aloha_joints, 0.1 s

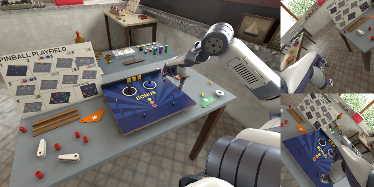R joints 146 110 -116 127 83 -87 15, 382 -440 1007, 0 0 -100, 100 10 0, 38, tips 15 11 125, 15 83 126, 6 43 74, -10 40 66, -22 39 60. L joints 5 66 31 126 76 -97 15, 413 411 1007, 0 0 -100, -99 16 0, 25, tips 15 -18 125, 15 -72 125, 6 -44 74, -10 -40 66, -21 -39 60. Torso joints 615. Base. Head -39 40. Camera 114 -54 1336, 59 -49 -65, -64 -77 0
[0.079, 1.145, 0.543, 2.194, 1.333, -1.697, 0.257, 0.26, 0.015, -0.018, 0.125, 0.015, -0.072, 0.125, 0.006, -0.044, 0.074, -0.010, -0.040, 0.066, -0.021, -0.039, 0.060, 2.555, 1.911, -2.028, 2.217, 1.454, -1.514, 0.254, 0.39, 0.015, 0.011, 0.125, 0.015, 0.083, 0.126, 0.006, 0.043, 0.074, -0.010, 0.040, 0.066, -0.022, 0.039, 0.060, 0.615, 0.000, 0.000, 0.000, -0.689, 0.704]

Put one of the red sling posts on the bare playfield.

[0.317, 1.251, 0.189, 2.148, 1.360, -1.557, 0.308, 0.16, 0.015, -0.026, 0.125, 0.015, -0.068, 0.125, 0.006, -0.044, 0.074, -0.010, -0.041, 0.066, -0.021, -0.039, 0.060, 2.557, 1.911, -2.024, 2.218, 1.457, -1.518, 0.254, 0.39, 0.015, 0.011, 0.125, 0.015, 0.083, 0.126, 0.006, 0.043, 0.074, -0.010, 0.041, 0.065, -0.021, 0.039, 0.060, 0.614, 0.000, 0.000, 0.000, -0.689, 0.703]
